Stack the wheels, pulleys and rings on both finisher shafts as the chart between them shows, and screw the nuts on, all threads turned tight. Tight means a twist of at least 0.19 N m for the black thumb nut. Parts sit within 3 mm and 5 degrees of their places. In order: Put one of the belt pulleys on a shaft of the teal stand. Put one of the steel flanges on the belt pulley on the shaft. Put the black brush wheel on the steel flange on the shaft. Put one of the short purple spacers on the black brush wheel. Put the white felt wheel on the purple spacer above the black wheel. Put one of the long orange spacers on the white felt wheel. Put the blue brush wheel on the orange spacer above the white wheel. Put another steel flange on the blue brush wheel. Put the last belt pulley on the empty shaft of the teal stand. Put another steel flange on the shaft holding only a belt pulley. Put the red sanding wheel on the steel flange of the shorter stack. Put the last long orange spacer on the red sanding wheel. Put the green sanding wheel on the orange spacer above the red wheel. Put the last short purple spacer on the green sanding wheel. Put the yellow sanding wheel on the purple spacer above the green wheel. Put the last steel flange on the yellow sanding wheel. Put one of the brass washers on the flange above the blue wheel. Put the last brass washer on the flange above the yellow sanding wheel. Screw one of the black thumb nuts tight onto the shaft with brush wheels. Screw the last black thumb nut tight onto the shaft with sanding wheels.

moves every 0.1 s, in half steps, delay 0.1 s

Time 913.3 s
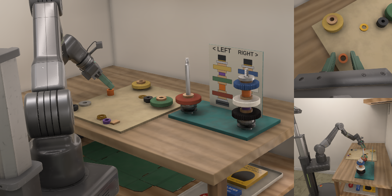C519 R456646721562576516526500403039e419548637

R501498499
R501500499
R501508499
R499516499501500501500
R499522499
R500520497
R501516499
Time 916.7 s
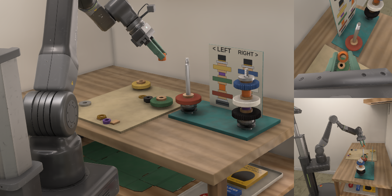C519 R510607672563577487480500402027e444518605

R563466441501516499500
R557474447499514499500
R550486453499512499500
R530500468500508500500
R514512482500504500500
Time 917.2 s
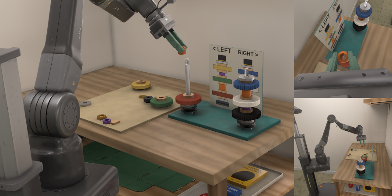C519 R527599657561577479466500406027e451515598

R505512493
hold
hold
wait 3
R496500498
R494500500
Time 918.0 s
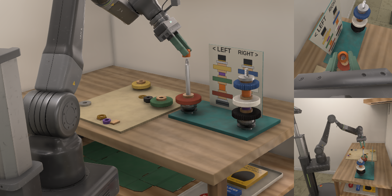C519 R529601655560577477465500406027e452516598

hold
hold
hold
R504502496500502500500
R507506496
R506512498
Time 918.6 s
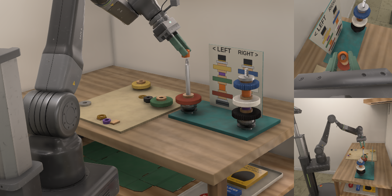C519 R528602655560577477464500407027e452516599

R500516497
R499522499
R499524499
R499524499
R499526499
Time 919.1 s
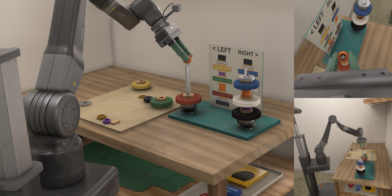C519 R529607655560577477464500407027e453517601

R499532499
R499538499
R499544499
R499550499
R500560497
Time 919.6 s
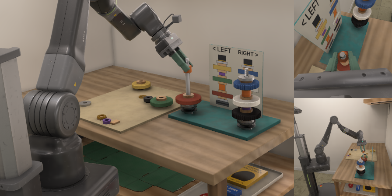C519 R529617655560577477464500407027e455520605

R500564497
R499560499
R499548499
R499530499
R499518499500500500511
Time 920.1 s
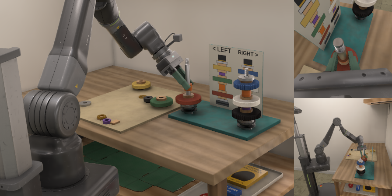C519 R529632655560576477464500407027e458526612

R499510499
hold
hold
hold
hold
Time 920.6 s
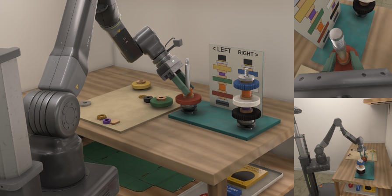C519 R529635655560576477464500407038e459527613

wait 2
R483486505
R464474513500498500511
R441470533500492500500
R429476552501486501500
R428498572500480500500
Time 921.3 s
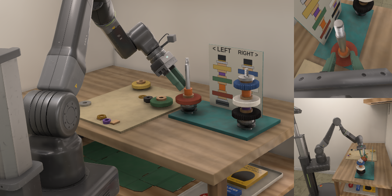C519 R523631659561577478466500406038e454525612

R436520578501474499500
R449542572500476500500
R463552554501480501500
R480552531501488501500
R491542511
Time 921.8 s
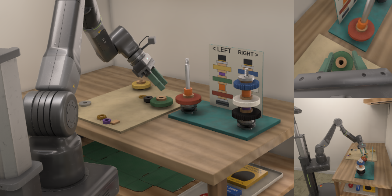C519 R507638677564577490485500401049e446530621

R497524500500498500500
hold
hold
hold
hold
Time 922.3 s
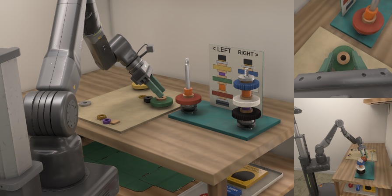C519 R506644679564577492488500401049e446534624

hold
R501498499
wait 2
R500498497
hold
R500500497
R499506499
R499514499
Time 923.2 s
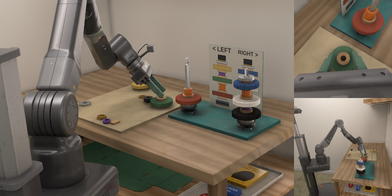C519 R506644679564577492488500401049e447533624

R499514499
R500510497501500499479
R500506497
hold
hold
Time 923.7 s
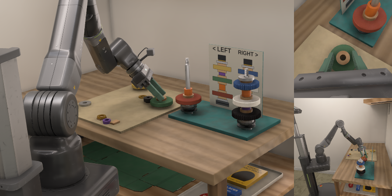C519 R506647679564576493488500401049e447535625

hold
hold
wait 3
R500480497
R500458497
R500428497
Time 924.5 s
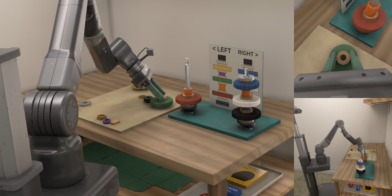C519 R506646679564576492488500401036e447534625

R503406495500502500500
R508394491
R514394485500504500500
R518396478500506500500
R526398472500508500500
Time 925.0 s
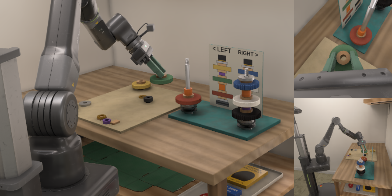C519 R508622677564577492486501401036e445524613

R535406461499512499500
R545414452499516499500
R555426441500518500500
R559440434500518500500
R556458437500518500500
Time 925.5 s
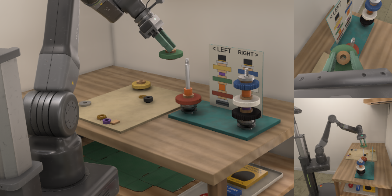C519 R518599667562577484475500403036e447516600

R549478446499516499500
R532502466499510499500
R512520484
R502516493
hold
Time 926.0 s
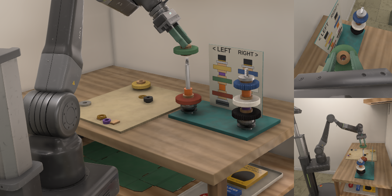C519 R529595655560577477464500407036e451514596

R499498499
hold
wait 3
R496498498
hold
hold
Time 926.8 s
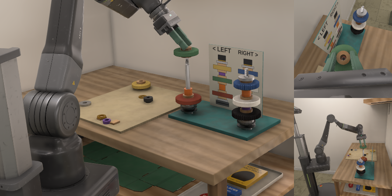C519 R529596655560577477465500407036e451515596

hold
R503502497
R506508498
R504514499
R501518499
R499520499
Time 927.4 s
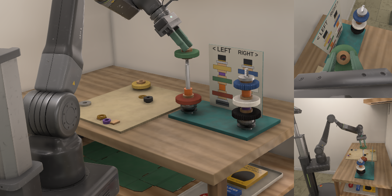C519 R529598655560577477464500407036e452515597

R497522497
R499524499
R499528499
R499532499
R499538499
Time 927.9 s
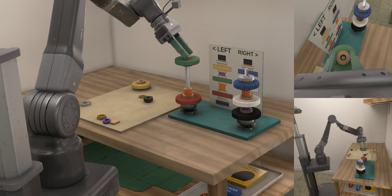C519 R529604655560577477465500407036e453517600

R499552499
R499564499
R499560499
R500548497
R499532496
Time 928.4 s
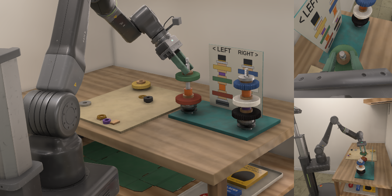C519 R529619656560576477464500407036e455521605

R499520499501500501512
R499510499
hold
hold
R499498499
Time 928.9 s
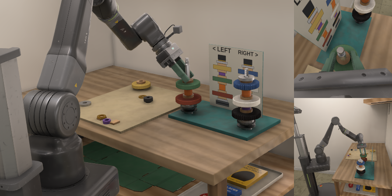C519 R529624655560577477464500407048e457523608

hold
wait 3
R484488503
R463478506499500499491
R433478506499498499500
R409488500500496500500
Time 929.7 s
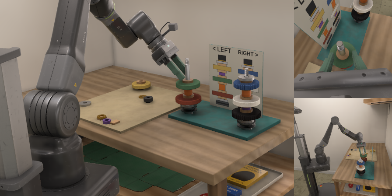C519 R524621656560576477465500406048e454521607

R397500492500494500500
R395516484500492500500
R396526480501490501500
R398532476501490501500
R401536473500492500500
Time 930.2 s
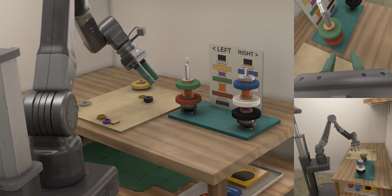C519 R497624653562576482472500404039e441516603

R404540473499492501500
R409540473500492503500
R414540475501492501500
R421540477500492500500
R426542480499492501500
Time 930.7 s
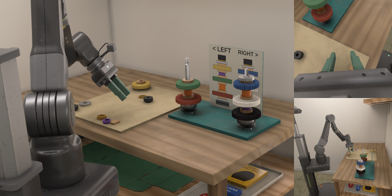C519 R473635647564576487480501402039e429516602

R435546481500494503500
R446546484501494501500
R465544488
R483538493
R495524497
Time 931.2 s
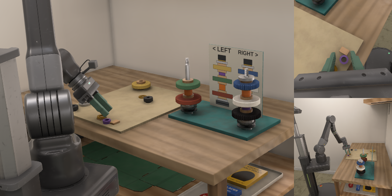C519 R459647643564576490485501401039e419520608

hold
hold
hold
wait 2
R503498500
hold
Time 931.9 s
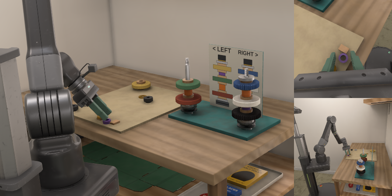C519 R458649643564576490484500401039e418522610

hold
R500500497
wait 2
R501508499
R500518497499500501500
R500518497
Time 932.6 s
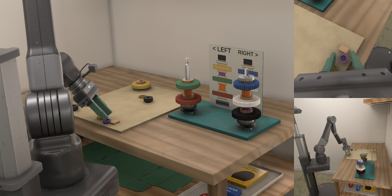C519 R458650643564576490484500401039e418522611

R500512500500500500478
R501506499
R500504497
R500500497
hold
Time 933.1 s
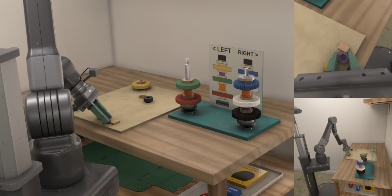C519 R458653643564577490484500401025e418524614

hold
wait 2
R501480499
R508458501
R528434502500502500500
R551422506500504500500
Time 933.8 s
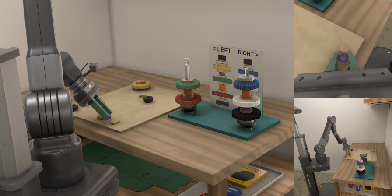C519 R460647644563577490485500401025e419522610

R570420510500506500500
R582426511501508499500
R586432512500508497500
R587434514500506497500
R590438514500506500500
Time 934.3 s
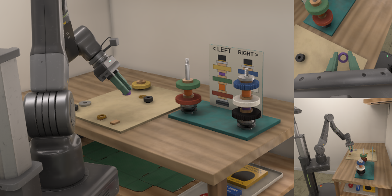C519 R479628647562577486478500402025e430513598

R593440514500508500500
R593440514500508497500
R590442514500508497500
R587444514501508499500
R586446512501508499500
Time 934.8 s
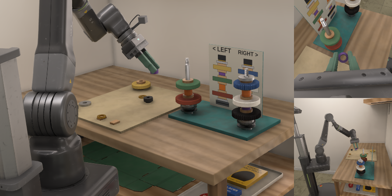C519 R504612651561577481471500404025e440512594

R583450512499506499500
R579454510499506499500
R572464511501506499500
R563476508501506499500
R542494505
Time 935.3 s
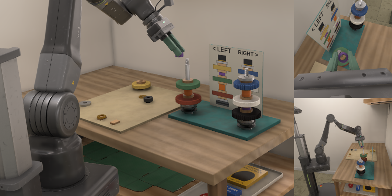C519 R525601655560577478465500406025e449514596

R520510501
R504510499
R499504499
hold
hold
hold
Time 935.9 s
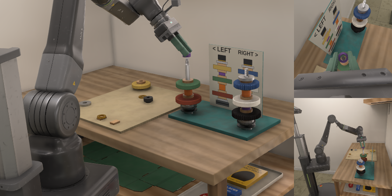C519 R529602655560577477465500406025e452516598

hold
R496500498
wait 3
R501502499
R503506497
R503512497
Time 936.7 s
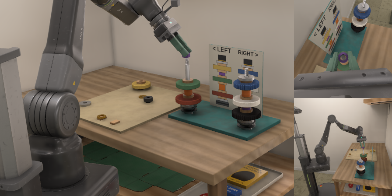C519 R529602655560577477465500406025e452516599

R500516497
R499520499
R499524499
R499526499
R500526497
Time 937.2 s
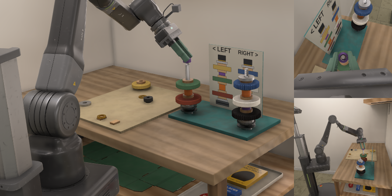C519 R529607655560577477465500406025e453517601

R499530496
R499536499
R499540499
R499540499
R499532499
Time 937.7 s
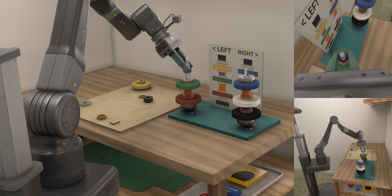C519 R529617655560577477465500406025e455520604

R499520499500500500513
R499510499
R499504499
hold
hold
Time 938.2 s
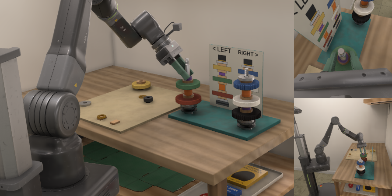C519 R529622655560577477465500406038e456522607

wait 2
R483486505
R465476518500500500511
R446474545500496500500
R438482569500490500500
R437496588500486500500
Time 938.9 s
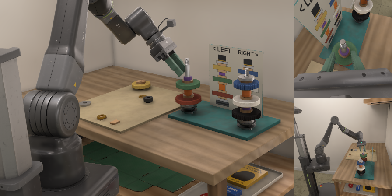C519 R523618660560577478466500406049e452521607

R443508596500484500500
R449516599500484500500
R452522599501482499500
R454526599503482500500
R456526601501482501500
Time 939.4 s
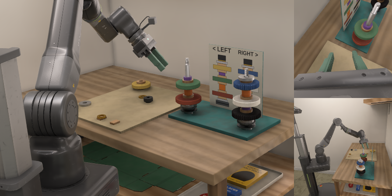C519 R508621686563576486479500402049e445529620

R457526599500480500500
R457528599500480500500
R459528595501482501500
R461530591503484500500
R464532586501484499500
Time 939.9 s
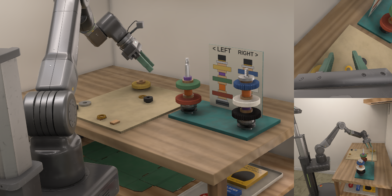C519 R496629713564577497496499400049e439544634

R466532579500484500500
R470536569500486500500
R475540559503488500500
R484542539
R493536519500496500500
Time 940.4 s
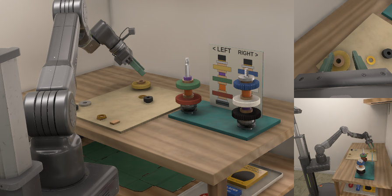C519 R487639733564577505509500400049e435562645

R500520506500498500500
R501506499
hold
hold
R500498497
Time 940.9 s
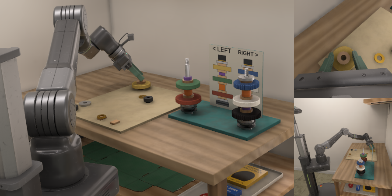C519 R486644736564577507511500401049e434567648

hold
hold
R502498496
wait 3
R503506497
R503512497
R501514499
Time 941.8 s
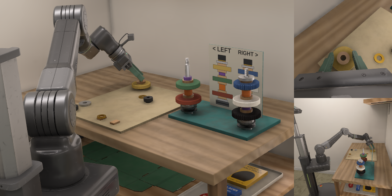C519 R486644736564577507511500401049e434567648

R500510497500500500479
R500506497
hold
hold
hold
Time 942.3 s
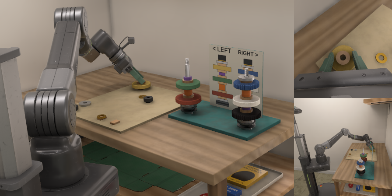C519 R486647736564577506511500401049e435568648

hold
hold
hold
R502478496
R503454489
R516432467500504500500
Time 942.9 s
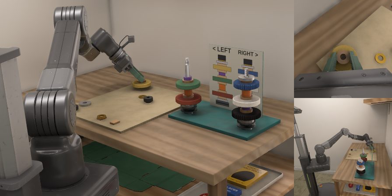C519 R487644736564577507511500401034e435567648

R529424445500510500500
R538424426500512500500
R542430417500514500500
R545436412500516500500
R546442411500516500500
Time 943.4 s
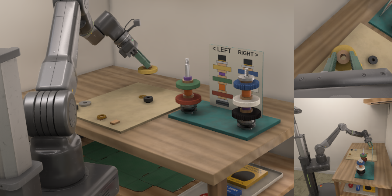C519 R495626719564577501501500400034e438548637

R547446408500516500500
R548448407500516500500
R548448407500516500500
R547448408499516501500
R545448406499516501500
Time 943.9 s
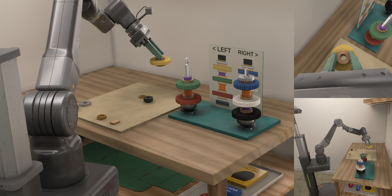C519 R508612695564577492487501401034e444531622

R547448408500516500500
R545450409499514499500
R543452413499514499500
R540456416500514500500
R539462420500514500500
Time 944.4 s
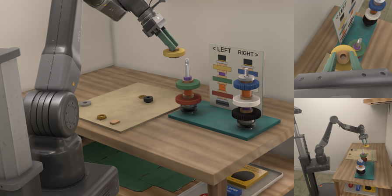C519 R520599672562577483474500403034e448520606

R537470424500514500500
R532480434499512499500
R521498455499508499500
R510512478
R503512492
